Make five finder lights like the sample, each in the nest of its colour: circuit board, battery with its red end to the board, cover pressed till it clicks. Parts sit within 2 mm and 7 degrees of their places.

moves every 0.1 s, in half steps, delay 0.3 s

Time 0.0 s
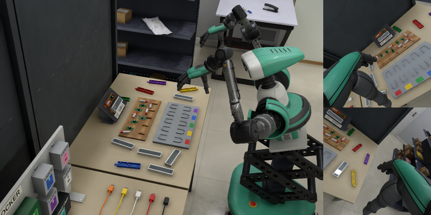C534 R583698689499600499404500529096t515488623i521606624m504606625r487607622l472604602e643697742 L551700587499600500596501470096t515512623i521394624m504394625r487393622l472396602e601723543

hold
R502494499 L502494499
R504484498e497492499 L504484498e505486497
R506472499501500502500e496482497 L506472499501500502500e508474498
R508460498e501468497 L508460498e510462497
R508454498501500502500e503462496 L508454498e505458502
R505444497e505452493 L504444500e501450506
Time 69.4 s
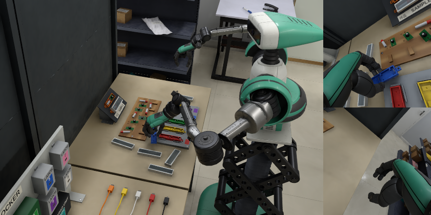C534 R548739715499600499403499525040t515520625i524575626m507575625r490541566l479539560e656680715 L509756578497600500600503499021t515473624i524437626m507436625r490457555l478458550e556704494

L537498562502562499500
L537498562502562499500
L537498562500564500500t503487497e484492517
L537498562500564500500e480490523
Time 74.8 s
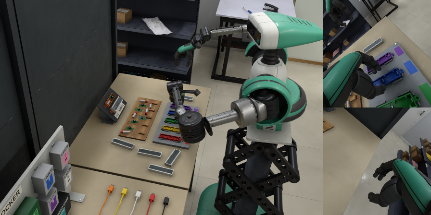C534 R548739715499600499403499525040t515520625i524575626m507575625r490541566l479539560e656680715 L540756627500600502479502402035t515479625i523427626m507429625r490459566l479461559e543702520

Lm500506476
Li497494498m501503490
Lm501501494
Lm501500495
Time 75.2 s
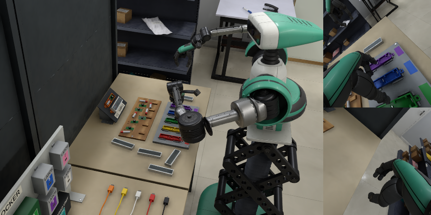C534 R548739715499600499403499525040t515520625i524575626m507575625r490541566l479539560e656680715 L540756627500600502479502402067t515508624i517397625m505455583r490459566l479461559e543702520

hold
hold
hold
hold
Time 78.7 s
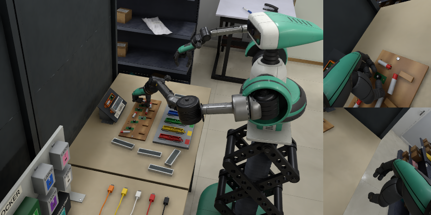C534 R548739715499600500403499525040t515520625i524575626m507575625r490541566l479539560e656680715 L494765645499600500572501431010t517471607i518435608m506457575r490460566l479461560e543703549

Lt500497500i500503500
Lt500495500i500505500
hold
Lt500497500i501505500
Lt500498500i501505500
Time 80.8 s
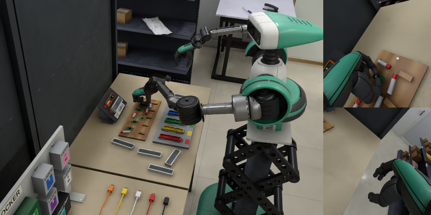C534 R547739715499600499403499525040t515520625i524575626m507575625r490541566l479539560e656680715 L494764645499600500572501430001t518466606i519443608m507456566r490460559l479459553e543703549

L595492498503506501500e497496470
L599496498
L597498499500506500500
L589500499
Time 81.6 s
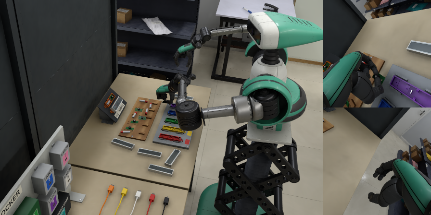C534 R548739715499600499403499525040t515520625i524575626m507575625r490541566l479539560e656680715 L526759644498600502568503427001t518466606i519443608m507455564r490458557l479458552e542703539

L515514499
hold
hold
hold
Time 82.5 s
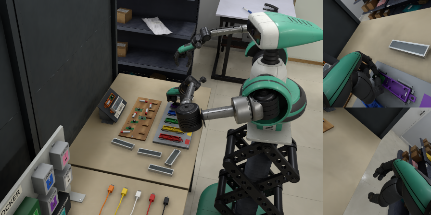C534 R548739715499600499403499525040t515520625i524575626m507575625r490541566l479539560e656680715 L537761644497600502566503425001t518466606i519443608m507455564r490458557l479458552e542705539

L501504502
L500506500
L500510500
L500510500
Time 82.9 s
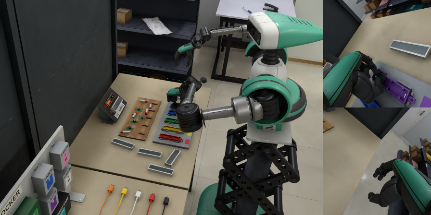C534 R548739715499600499403499525040t515520625i524575626m507575625r490541566l479539560e656680715 L537762644495600502569505427001t518466606i519443608m507455564r490458557l479458552e543706540

L502506499t500498499
Lt500499500i500501500
Lt500501500i500499500
L500500500t500502500i500498500
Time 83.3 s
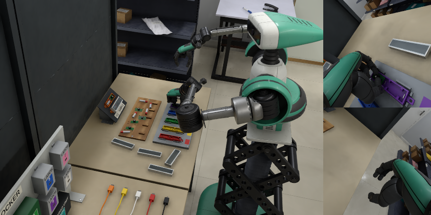C534 R548739715499600499403499525040t515520625i524575626m507575625r490541566l479539560e656680715 L536764644495600502569505427001t518466606i519443608m507455564r490458557l479458552e543707541

Lt500502500i500498500
Lt500503500i500497500
Lt500504500i499496500
Lt500504500i499496500
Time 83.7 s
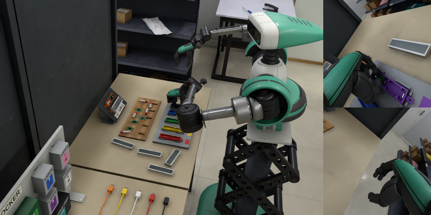C534 R548739715499600499403499525040t515520625i524575626m507575625r490541566l479539560e656680715 L537764644495600502569505427004t518467606i519442608m507455564r490458557l479458552e543707540

Lt500503500i500498500
Lt500502500
hold
hold
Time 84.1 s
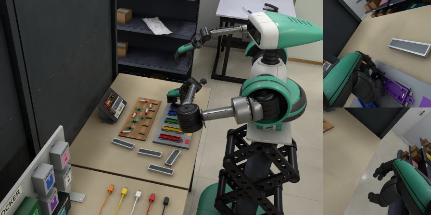C534 R548739715499600499403499525040t515520625i524575626m507575625r490541566l479539560e656680715 L537764644495600502569505427010t518472606i518438608m507455564r490458557l479458552e543707540

L497492499500498500500t500499501i499499500m500501510r500502509l500503507
L492484497502494499500t500499500i499501499
L474482493501484497500t500496499i500503498m500500506r500501505l500501504
L456488488502474495500t500499500i500498500m500500503r500500502l501500502
L437492485503462492500
L421494481503454492500i499496501e500496504
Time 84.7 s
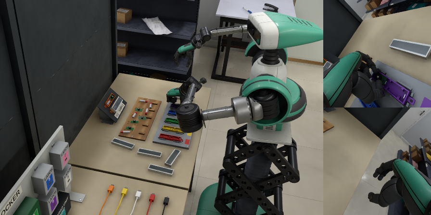C534 R548739715499600499403499525040t515520625i524575626m507575625r490541566l479539560e656680715 L535762644495600503571505429009t518472606i518438607m507457573r490460565l478461558e543706540

L410494480505448491500e498494510
L404492478506444490500e500496513
L403496475507440492500e502502517
L403494476507440492500e503500523
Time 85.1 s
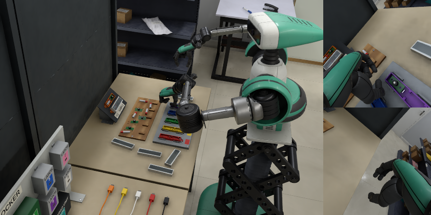C534 R548739715499600500403499525040t515520625i524575626m507575625r490541566l479539560e656680715 L522760640500600504587502452009t518471606i518435608m507457574r490460566l479461559e543705541

L413498478508446494500e502500526
L421498481507454496500
L437500485505462497500
L452504488505468497500
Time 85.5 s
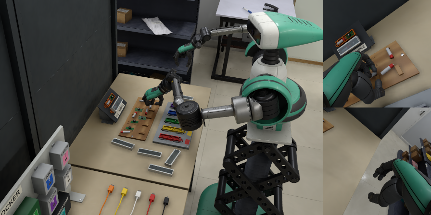C534 R548739715499600500403499525040t515520625i524575626m507575625r490541566l479539560e656680715 L505759637504599510599497486010t518471606i517435608m507457574r490460566l479461559e543706544

L471510495504480500500
L486512498503490501500
L496508500
hold
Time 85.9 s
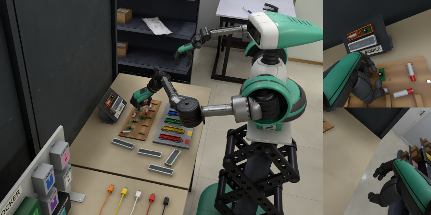C534 R548739715499600500403499525040t515520625i524575626m507575625r490541566l479539560e656680715 L490760633504599516598493517010t518471606i517435608m507457574r490460566l479461559e544706550

L500500500
hold
hold
L500504500498500501500
L499510503
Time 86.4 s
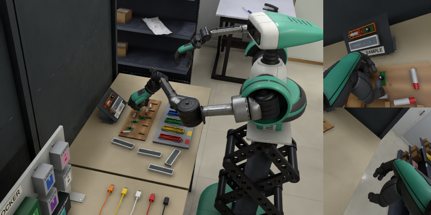C534 R548739715499600499403499525040t515520625i524575626m507575625r490541566l479539560e656680715 L489761634503599517598493519010t518471606i517435608m507457574r490460566l479461559e544707550

L499516503
L502518504
L502518504
L501514502
L500508500
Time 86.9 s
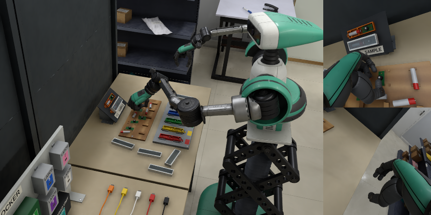C534 R548739715499600499403499525040t515520625i524575626m507575625r490541566l479539560e656680715 L489764634503599516598494519010t518471606i517435608m507457574r490460566l479461559e545708552

L500502500500502500500
hold
Lt500497500i500503500
Lt500495500i501505500
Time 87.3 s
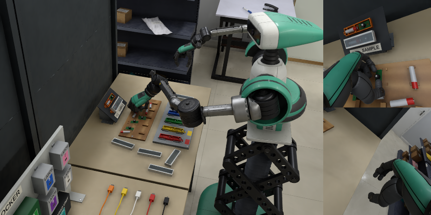C534 R548739715499600499403499525040t515520625i524575626m507575625r490541566l479539560e656680715 L489766634503599516598494519010t518471606i517435608m507457574r490460566l479461559e545709552

hold
Li501505500
Li500505500
Lt500499500i500505500
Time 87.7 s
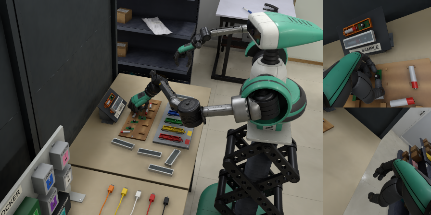C534 R548739715499600499403499525040t515520625i524575626m507575625r490541566l479539560e656680715 L489766634503599516598494518006t518468606i518437608m507457574r490460566l479461559e545709552

Lt500502499i500501499
Lt500499498i500502498m500500498r500500498l500499499
Lt500498498m500500497r500500497l500500497
Lt500496499i500503499m500500497
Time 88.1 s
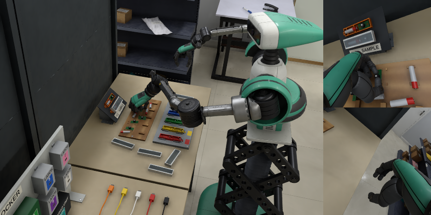C534 R548739715499600499403499525040t515520625i524575626m507575625r490541566l479539560e656680715 L489766634503599516598494518001t518466607i518442608m507457574r490460566l479461559e545708552

Lm500500497r500500497l501500497
Lm500500497r500500497
Lt501497499i501504499m500500497l501499498
L500498500m500500497r500500497l500500498
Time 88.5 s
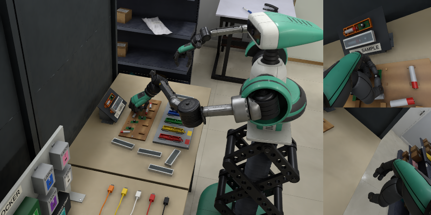C534 R548739715499600499403499525040t515520625i524575626m507575625r490541566l479539560e656680715 L489766634503599516598494518001t518466605i518443607m507457571r490460563l479461557e545708552

L500492500t501496499m500500497l500499498
L504486498
L513478496498498501500t500496499m500499498r500499499l500499499
L526474494496498502500
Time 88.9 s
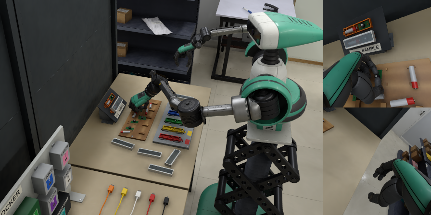C534 R548739715499600499403499525040t515520625i524575626m507575625r490541566l479539560e656680715 L489766634503599516598494518001t518466606i519443608m507457568r490460560l479460554e545708552

L548474494494500501500e494490483
L569482490492500502500i500504498m500500499r500499499l500499499e495494480
L586488489490498503500e498500483
L595492489490498503500e499506489
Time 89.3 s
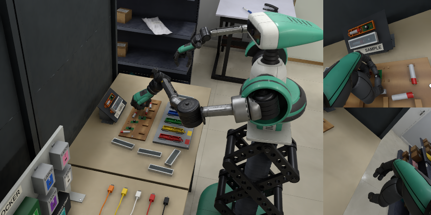C534 R547739715499600499403499525040t515520625i524575626m507575625r490541566l479539560e656680715 L493762633502599514598495519001t518465606i519443608m507456565r490459558l478459553e544707550

L599494489490498503500e501506497
L599496489488498504500
L591496491490498503500
L581500491491498500500
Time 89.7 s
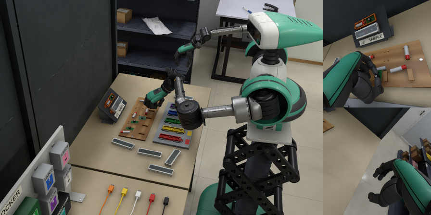C534 R548739715499600499403499525040t515520625i524575626m507575625r490541566l479539560e656680715 L510759631500600508598499520001t518465606i518443608m507456564r490458558l478458552e544707547

L566504494491498500500
L551506495494498501500
L532510497e503504510
L517514498497500499500
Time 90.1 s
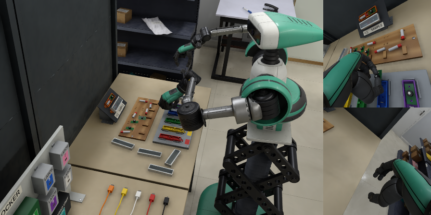C534 R548739715499600499403499525040t515520625i524575626m507575625r490541566l479539560e656680715 L529759628497600501598502522001t518465606i518443608m507456564r490458558l478458552e545710548

hold
hold
hold
L499500498501502502500
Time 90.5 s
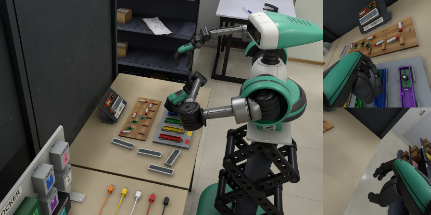C534 R548739715499600499403499525040t515520625i524575626m507575625r490541566l479539560e656680715 L533761628497600499597503522001t518465606i518443608m507456564r490458558l478458552e546711549

L499502498501504502500
L499504498501504502500
L500506500
L500508500
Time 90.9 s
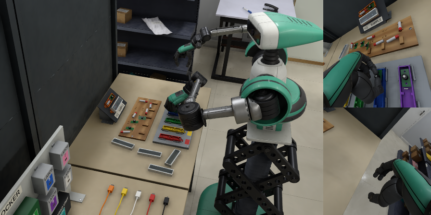C534 R548739715499600499403499525040t515520625i524575626m507575625r490541566l479539560e656680715 L533761628496600500598504521001t518465606i518443608m507456564r490458558l478458552e545711549

L500508500
L500508500
L500506500t500498499i501503498r500499500
Lt500499500i500501500r500499500
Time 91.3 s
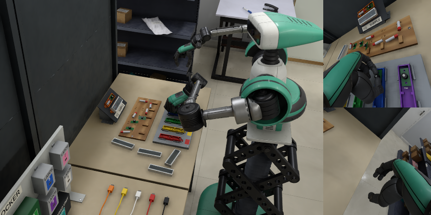C534 R548739715499600499403499525040t515520625i524575626m507575625r490541566l479539560e656680715 L533763628496600500598504520001t518465606i518443608m507456564r490458558l478458552e546711549

Lt500501500i500499500r500501500
Lt500501500r500501500
Lt500502500i500498500
Lt500503500i500497500
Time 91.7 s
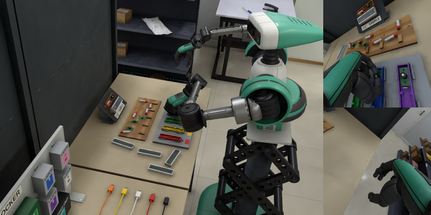C534 R548739715499600499403499525040t515520625i524575626m507575625r490541566l479539560e656680715 L533764628496600500598504520001t518466606i518443608m507456564r490458558l478458552e546712549

Lt500505500i499496499
Lt500505500i499496499
hold
Lt500502500i500499500
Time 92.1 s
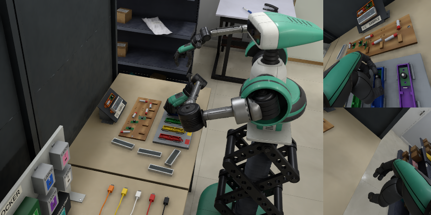C534 R548739715499600499403499525040t515520625i524575626m507575625r490541566l479539560e656680715 L533764628496600500598504520005t518468606i518440608m507456564r490459558l478458552e546712549

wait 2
L502492499t500500501
L499482498501502502500
L486474494504508503500t500498500i500499500m500500502r500500502l500501501
L470472488507516505500t500499500i500498500m500501506r500502503l500502503
